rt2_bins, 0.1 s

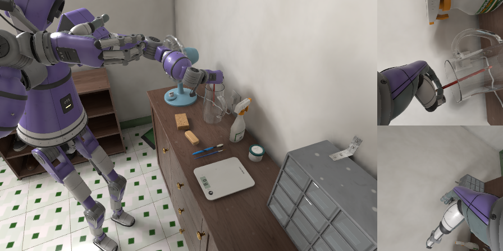R 446 -83 660, 30 94 12, 94 -27 -20, 96, tips 15 -12 123, 21 106 124, 4 106 125, -13 107 122. L 474 539 242, -29 86 -43, -94 -33 -3, 0, tips 18 -37 106, 19 -53 108, 7 -44 68, -10 -42 59. Camera 789 -493 820, -31 70 -64, 91 41 0

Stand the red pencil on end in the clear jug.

0 128 128 128 128 128 128 0 128 128 128 128 128 128 128 128 128 128 128 128 128 128 122 128 128 128 255 128 128 128 128 128 128 128 128 128 128 128 128
